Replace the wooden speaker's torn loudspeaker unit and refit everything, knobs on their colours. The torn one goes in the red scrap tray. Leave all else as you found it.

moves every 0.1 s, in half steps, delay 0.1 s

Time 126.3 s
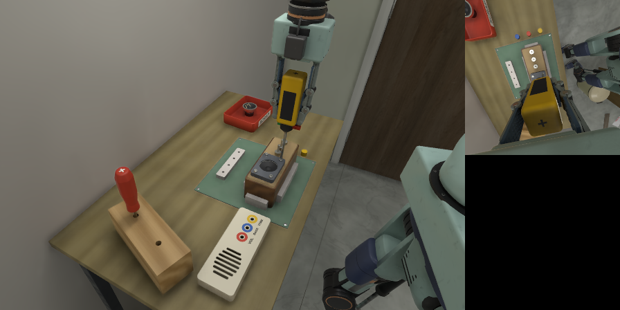C540 R532577381499600500589501455041e573452326

R498512499
hold
hold
hold
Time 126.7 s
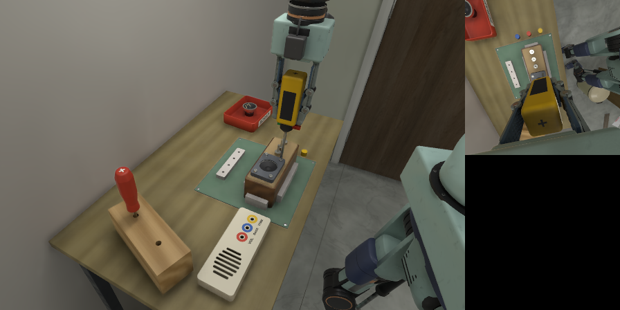C540 R532577381499600500589500455041e573452326

R501508498500496500500
R501504498500490500500
R501500498500488500500
R500498500500490500500
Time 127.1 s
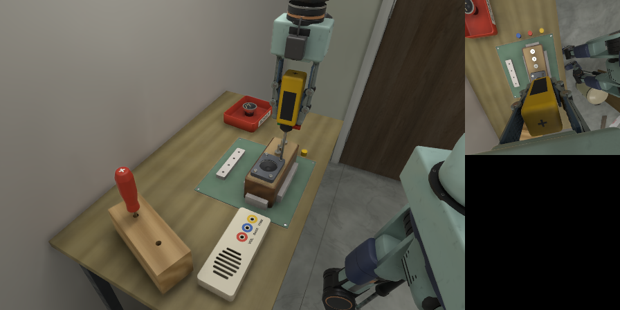C540 R532577381500600500591500459041e574452326

R500490500500494500500
R500484500
hold
R500496500
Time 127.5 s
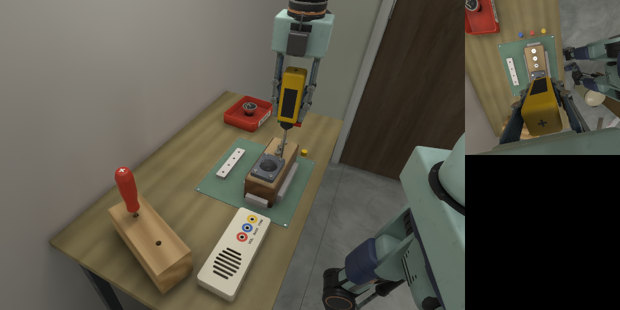C540 R532575381499600500593500462041e576452326

hold
hold
R483492508500510500500
R467486517500520500500
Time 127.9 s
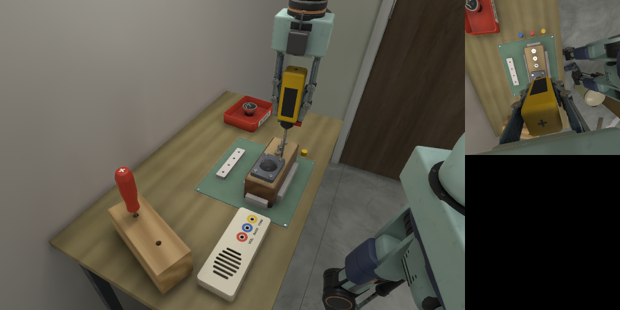C540 R531574381499600500592501460041e575452326

R461492522500516500500
R466502518500506500500e453516498
R478506512
R491508503
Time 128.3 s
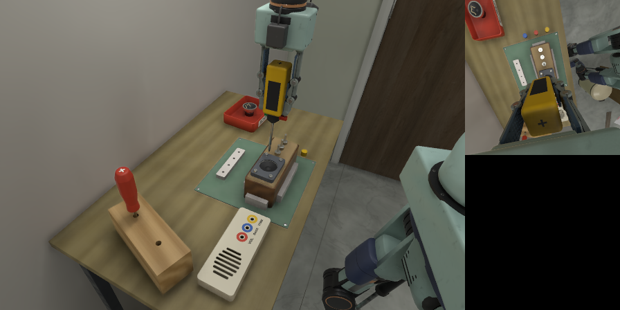C540 R524574385500600500588500453041e566455326

R499514502
R502518501
R500512500
hold
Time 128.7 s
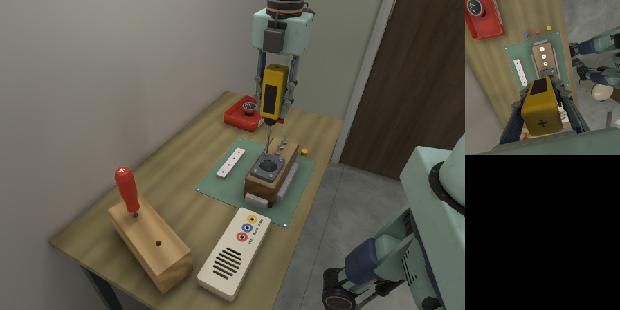C540 R524576385500600500588500453041e564455327

R500510500
hold
hold
hold
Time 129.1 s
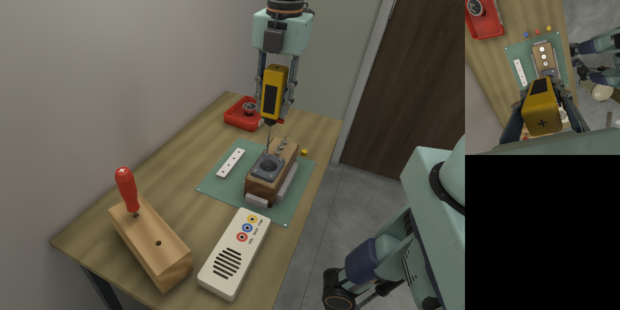C540 R524576385500600500589500453041e564455327

R500512500
hold
R500512500
hold
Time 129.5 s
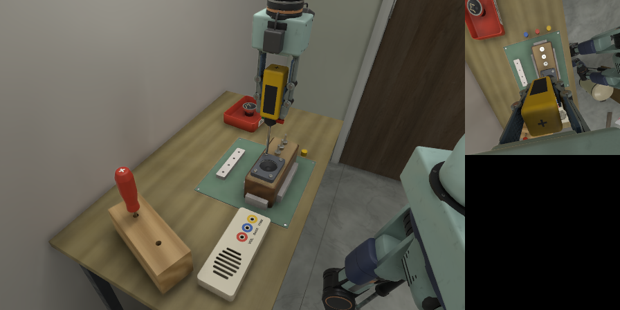C540 R524576385500600500589500453041e564455327

hold
R500512500
hold
hold
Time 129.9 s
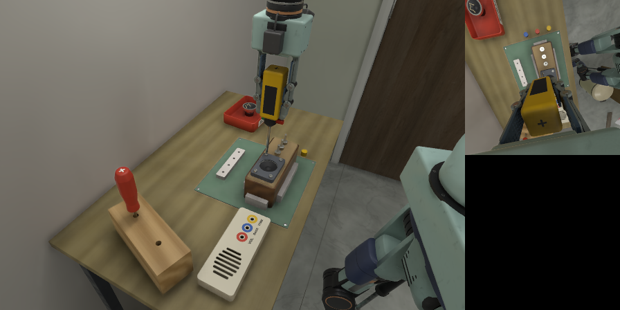C540 R524576385500600500589500453041e563456327

R500512500
hold
hold
hold
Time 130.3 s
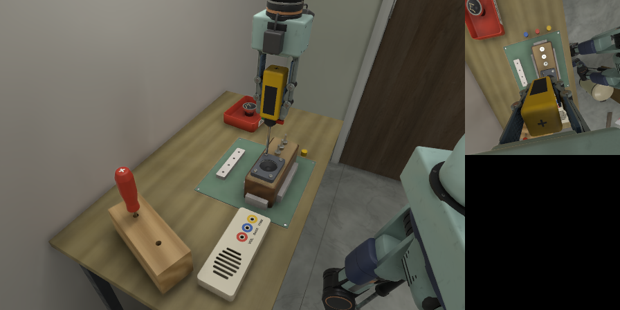C540 R524576385500600500589500454041e563456327

hold
R500512500
hold
hold
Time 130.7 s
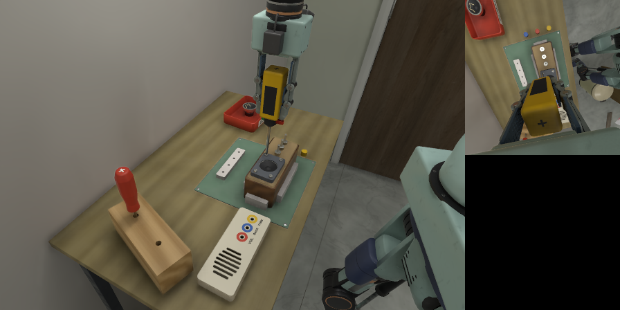C540 R524577385500600500589500454041e563456327

R501512498
hold
hold
hold
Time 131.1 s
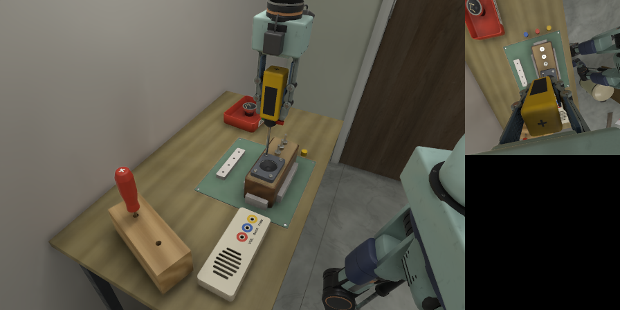C540 R524577385500600500589500454041e563456327

hold
hold
hold
hold
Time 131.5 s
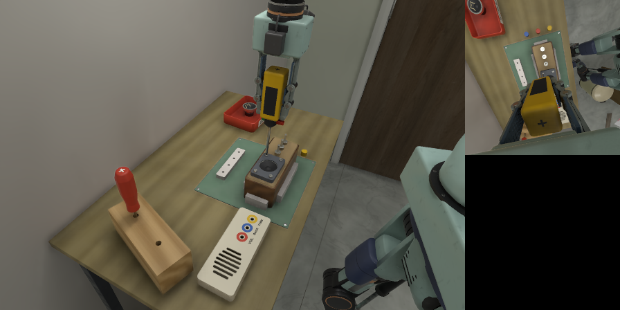C540 R524577385499600500589501455041e564455327

R498506499499498497500
R497504501499492497500
R500500500500488500500
R503498499500488500500
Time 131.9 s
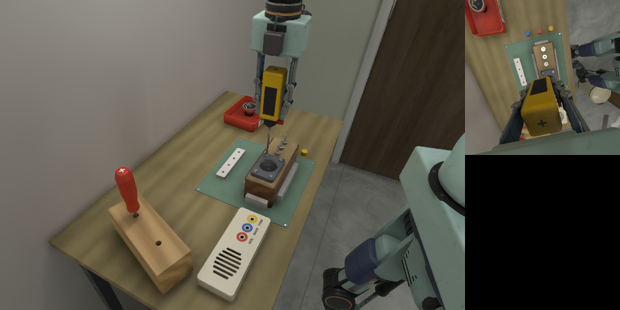C540 R523577385500600500591500459041e563456327

R500490500500492500500
R500484500
hold
hold
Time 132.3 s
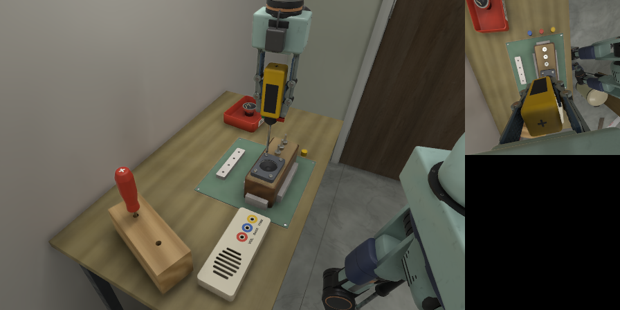C540 R524575385500600500593500463041e565455327

hold
R498484499500506500500
R496468495500514500500
R487464484500522500500
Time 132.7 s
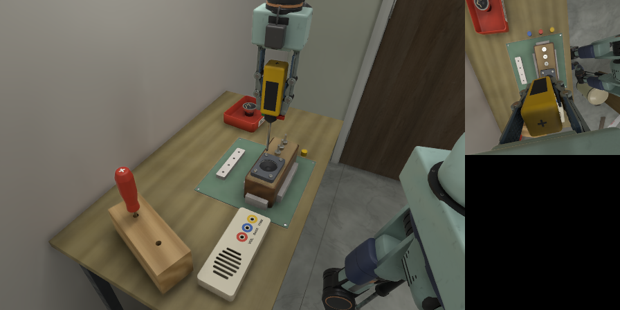C540 R523573385500600500592500460041e566455327

R475468472500530500500
R467474464500536500500
R464484460500536500500
R463490459500536500500
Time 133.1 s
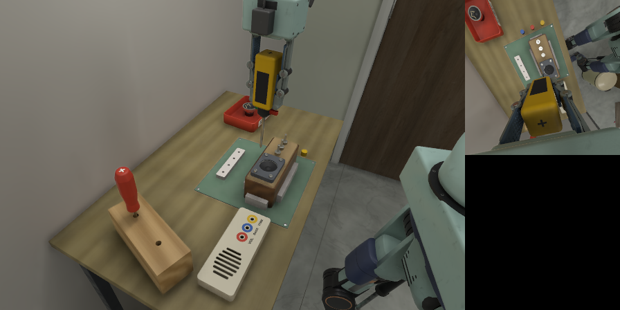C540 R517566378500600500578500437041e570453323

R461494457500536500500
R462498456500536500500e484504477
R462500456500536500500
R462498456500536500500
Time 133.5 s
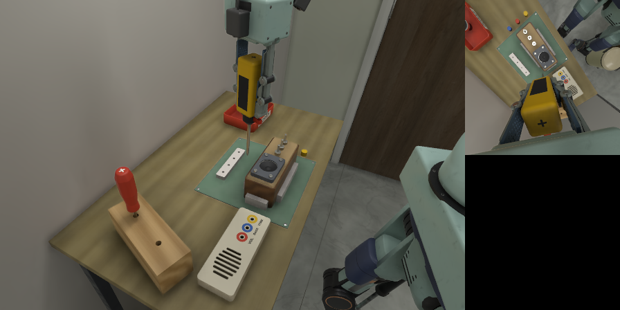C540 R510566369500600500561500421041e568454320

R461498457499536502500
R461500457499536502500
R463498459500536500500
R464498457500536500500
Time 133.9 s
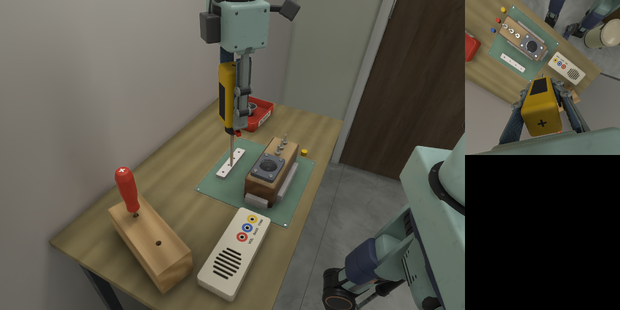C540 R501566360500600500537500407041e564455315

R464498457499536502500
R463498459500536500500
R463500459500536500500e479514467
R462500456500536500500
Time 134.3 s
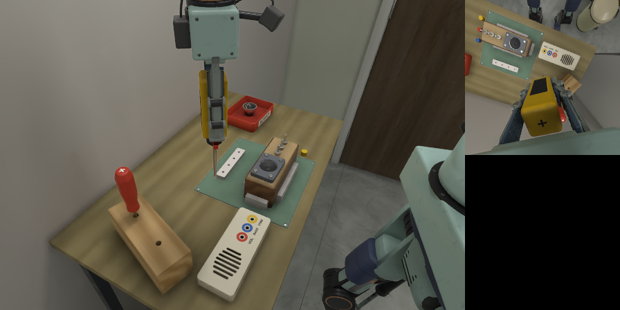C540 R492565349501600500506500400041e559458308

R462498456501534503500
R461498457499534502500
R463498459500536500500
R464500457500536500500
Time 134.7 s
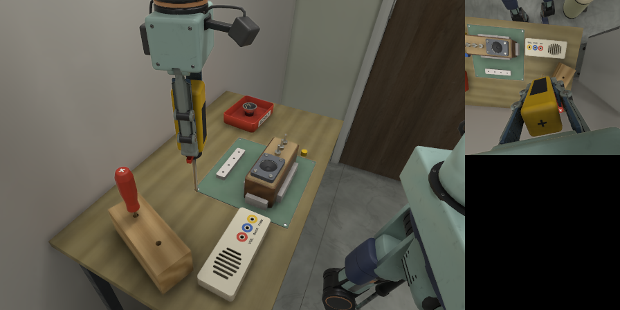C540 R483565340500600500479500402041e554462301

R464500457500536500500
R461502457499536502500
R463506459499536502500e477526466
R464514460500536500500
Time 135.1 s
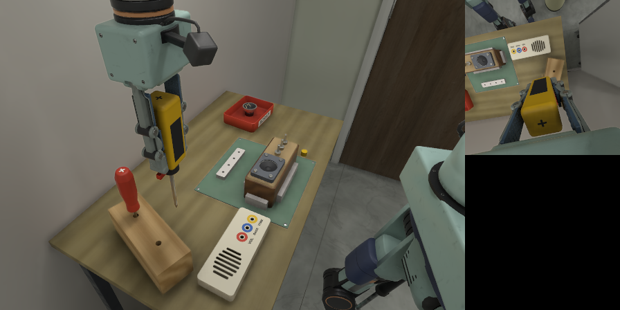C540 R476566331500600500457500410041e551465297

R468522462502536501500
R474534471502534501500
R481540478499532502500
R489538488499526502500
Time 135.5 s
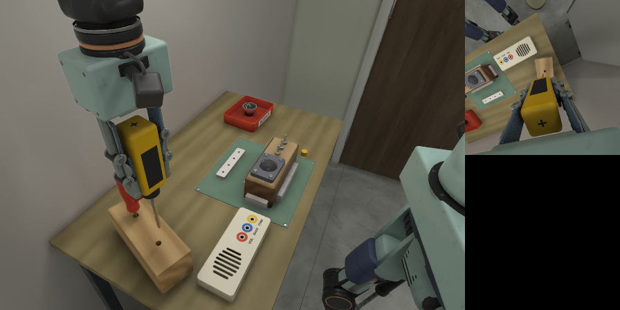C540 R469572324500600500434500425041e545472289

R495528497500518500500
R500516500500508500500
hold
hold
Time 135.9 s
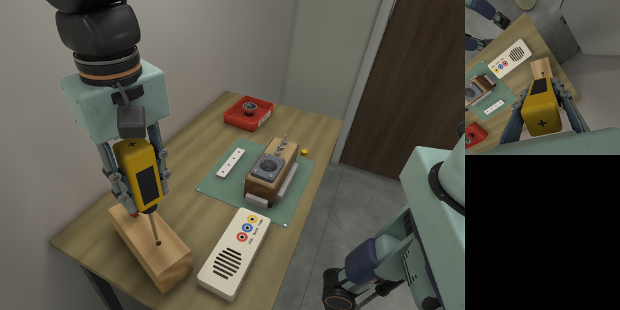C540 R468578323500600500426500433041e542476287

hold
hold
R502510501
R501522503
R501538503
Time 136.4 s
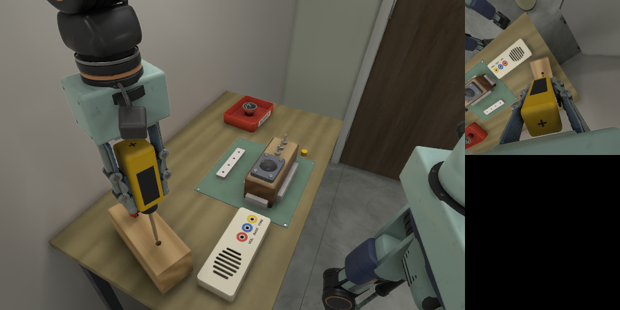C540 R468578323500600500426500432041e541476287

R500550500
R500560500e478526490
R500562500
R500550500
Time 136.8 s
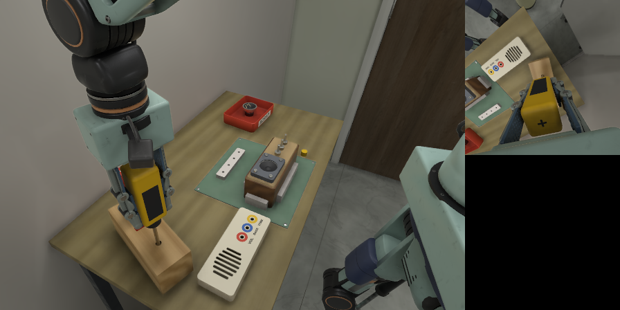C540 R468589323500600500426500432041e537480286

R501528498
R503510499
hold
hold
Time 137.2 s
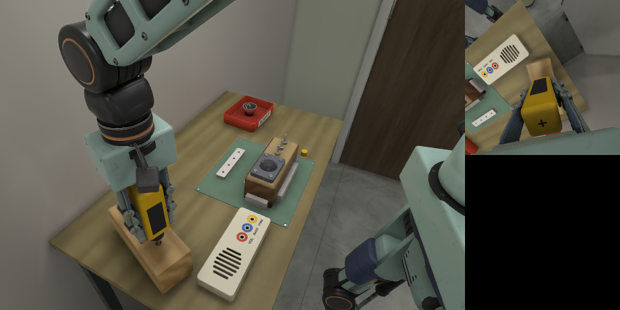C540 R468596323500600500426500432041e535483286

R500502500500500500523
hold
hold
hold
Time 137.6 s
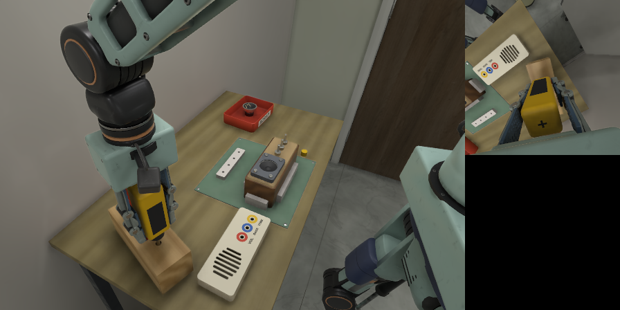C540 R468597323499600500426500432050e535483286

hold
hold
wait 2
R500478500
R500454500
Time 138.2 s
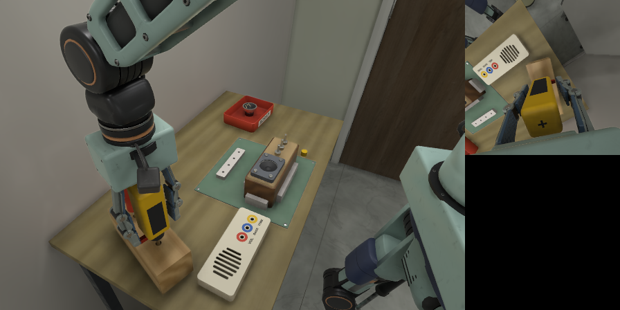C540 R468597323500600500426500432065e535483286

R500426500
R500408500
R498400499500498500500e533468505
R500406500501494498530e527474506
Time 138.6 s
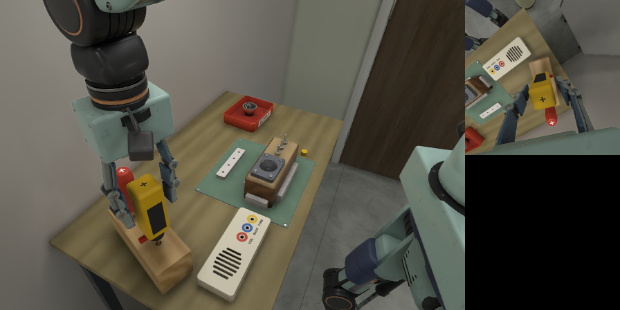C540 R468579323499600500426499432065e542475287

R501424498501482498500e523476513
R506442502498470499500e522476517
R514456504498466499500
R521466504500468500500
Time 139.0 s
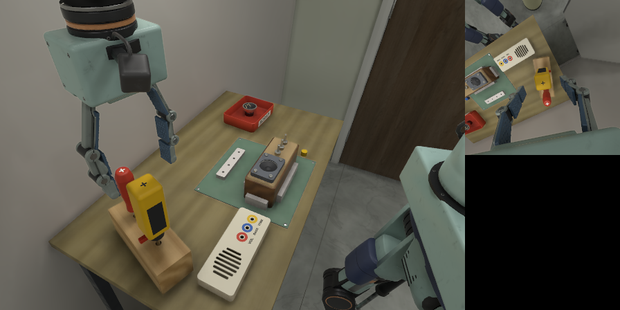C540 R469564323500600500436500423090e547471290

R533486505500468500500
R541506508500468500500
R542520509501468498500
R541530508501466498500
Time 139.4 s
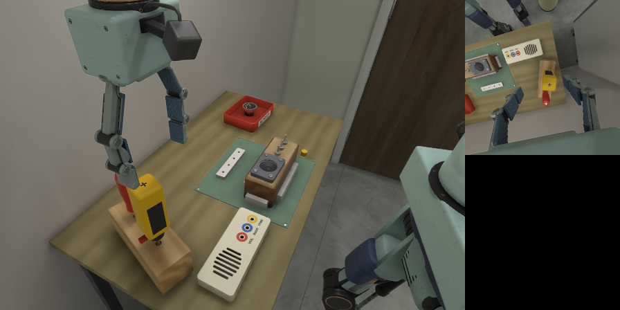C540 R476561325499600500457499410095e554465293

R536536507500466500500
R533538508498466499500
R533540508498464499500
R532542507500464500500
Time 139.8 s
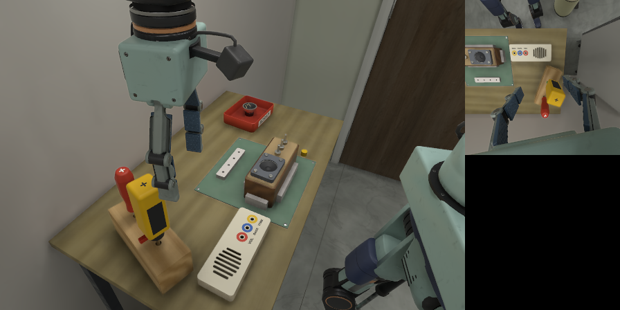C540 R484568326500600500481500402095e558461297

R532542507500466500500
R532540507500466500500e499498504
R529542507500466500500e498500503
R527544506501466498500
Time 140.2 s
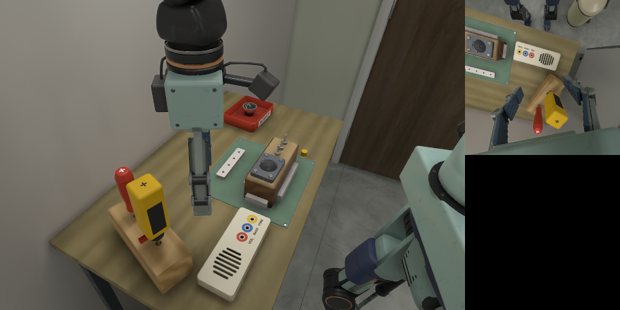C540 R491578328500600499508499400095e559460300

R527544506500466500500
R526546505500464500500
R526546505500464500500
R524548504500466500500
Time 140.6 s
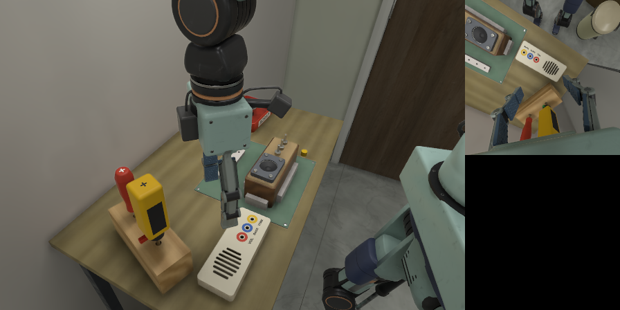C540 R497589329500600500537500407095e556461302

R521546504500466500500
R518546505500466500500
R517548504500466500500
R515550503500466500500
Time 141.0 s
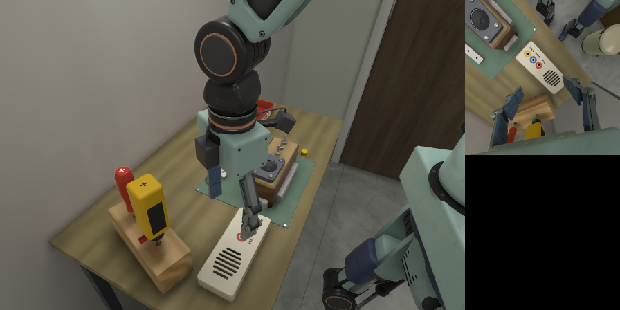C540 R501598330500600500557500418095e553462304

R513550502500466500500
R511550502500466500500
R507548500497468501500e466520516
R504544501497470501500e467520517
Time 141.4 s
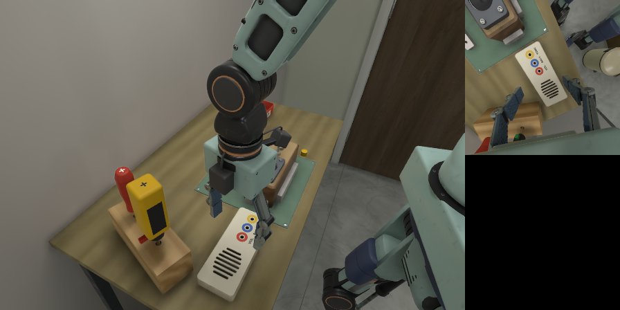C540 R504611331500600500579500438095e544467309

R503536499500474500500
R503528499500480500500
R500514500
hold
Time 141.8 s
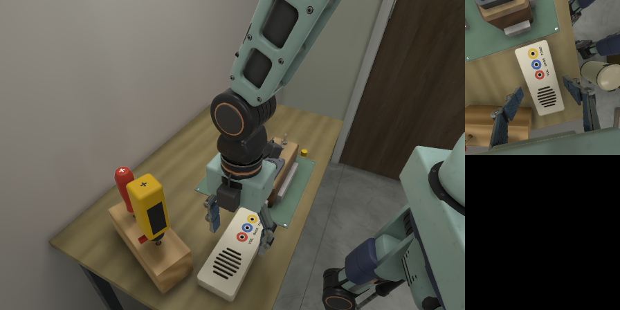C540 R505618331500600500588500452095e540470311

hold
hold
R500516500
R500530500
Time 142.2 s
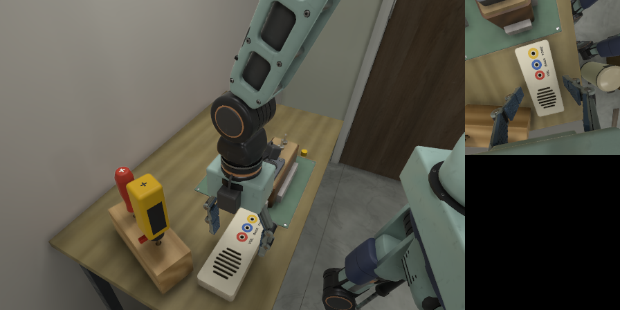C540 R505618331500600500588500453095e539470311

R498532499
R498528499
R501516498
hold
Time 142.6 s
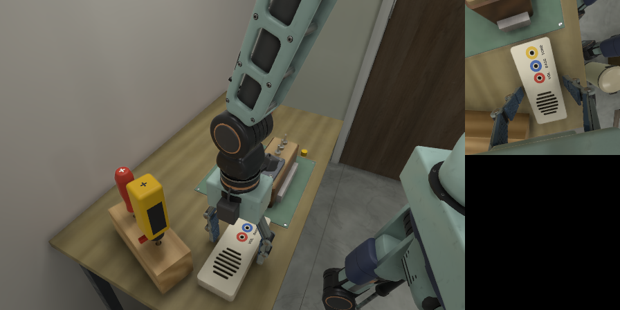C540 R505625331500600500588500453095e534474313

R502500501
R502500501500500500468
hold
hold
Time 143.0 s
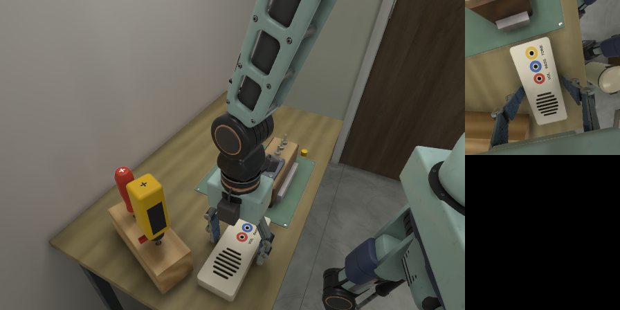C540 R505625331500600500588500453089e534474314

hold
hold
hold
hold
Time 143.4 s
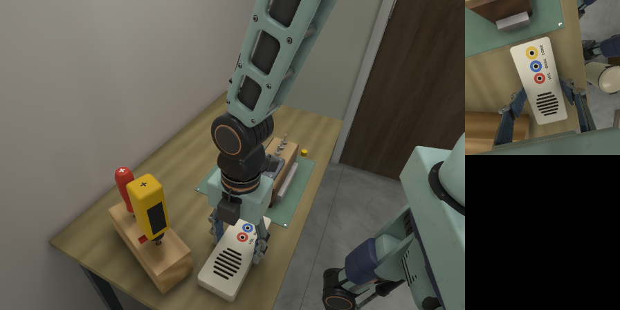C540 R505625331500600500588500453075e534474314

hold
R500480500
R501454503
R503428507
R506410516
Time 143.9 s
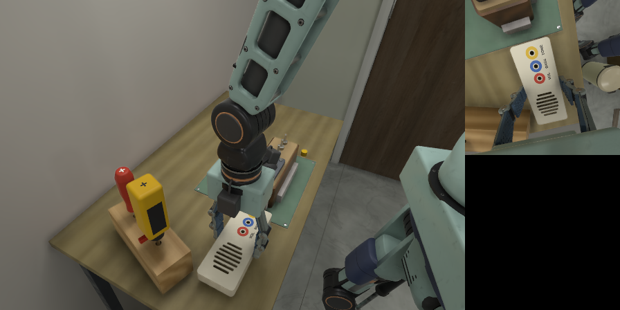C540 R505618331500600500588500453075e537471313

R512406532
R521410548e575454509
R530426568e564464519
R535442581
